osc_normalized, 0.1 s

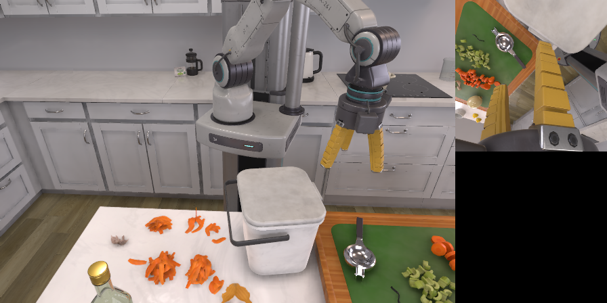R 323 387 237, 0 -1 -100, -28 -96 1, 88. Camera 945 373 599, -79 -35 -51, -40 92 -2

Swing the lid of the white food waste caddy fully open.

[-0.002, 0.048, -0.108, 0.000, -0.001, -0.075, -0.74]
